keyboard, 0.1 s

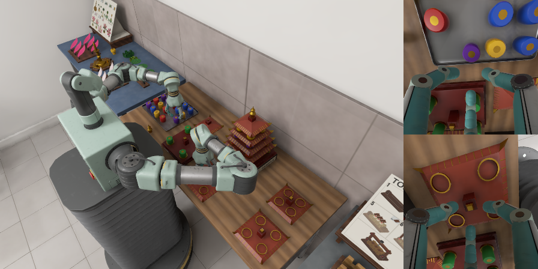R -50 1030 729, 0 100 0, -99 0 12, 46, tips 0 -31 147, 27 15 147, -27 15 147. L -203 1028 1116, 0 100 0, 45 0 90, 41, tips 0 28 146, 25 -14 147, -25 -14 146. Base. Camera 1118, -4 73 68, 100 6 0

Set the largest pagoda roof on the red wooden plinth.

L> a12 f1 w17
